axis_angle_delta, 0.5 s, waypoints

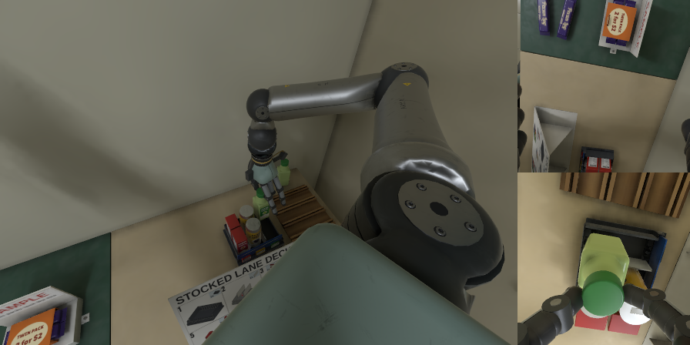R 413 -383 222, 0 0 -100, -100 7 0, 28, tips 0 -24 145, 23 79 145, 0 21 147, -23 87 141. L 541 241 517, 0 0 -100, 97 -26 0, 126, tips 0 76 145, 23 -74 147, 0 -74 147, -23 -74 147. Base. Head -46 47. Camera 110 -58 799, 47 -48 -74, -72 -70 0

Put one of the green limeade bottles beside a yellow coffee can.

right position: -0.2 0.1 -1.3; rotation: -0.59 0.81 0.04 0.5; gripper: 1.3; thumb: 0.0 1.5 -0.5; index: 0.0 0.1 0.0; middle: 0.0 -2.3 -0.9
left position: 0.0 0.0 0.0
base: 0.0 0.0 0.0
